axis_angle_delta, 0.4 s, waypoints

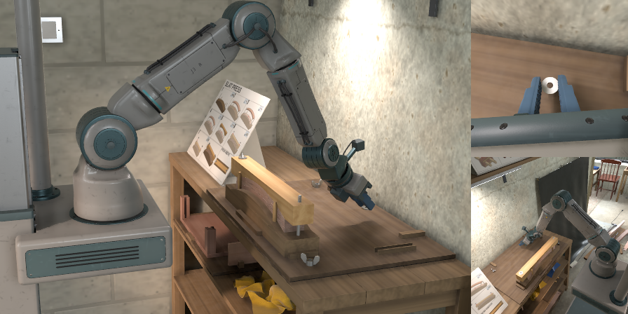R 710 56 63, 70 21 -69, 29 -96 1, 22. Base. Camera -91 -1303 596, 30 92 -26, 95 -31 1

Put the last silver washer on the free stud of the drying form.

position: -1.0 -0.6 7.5; rotation: 0.01 0.02 1.00 0.7; gripper: 1.2
base: 0.0 0.0 0.0
